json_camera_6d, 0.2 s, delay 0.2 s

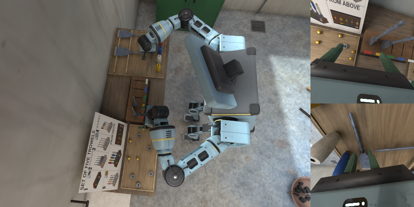R -35 -386 1411, 17 6 98, -98 -3 17, 32. L -81 89 1120, -51 21 83, 10 -95 30, 110. Base. Camera 1282, 2 -31 -95
{"right": {"position": [-0.035, -0.386, 1.411], "rotation": [-0.036, 0.998, -0.058, -0.984, -0.025, 0.174], "gripper": 0.032}, "left": {"position": [-0.081, 0.089, 1.120], "rotation": [-0.853, -0.240, -0.463, 0.103, -0.948, 0.303], "gripper": 0.110}, "base": [0.000, 0.000, 0.000]}

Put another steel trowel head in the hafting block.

{"right": {"position": [-0.035, -0.385, 1.414], "rotation": [-0.039, 0.998, -0.057, -0.985, -0.028, 0.172], "gripper": 0.032}, "left": {"position": [-0.081, 0.089, 1.120], "rotation": [-0.853, -0.240, -0.463, 0.103, -0.948, 0.303], "gripper": 0.110}, "base": [0.000, 0.000, 0.000]}
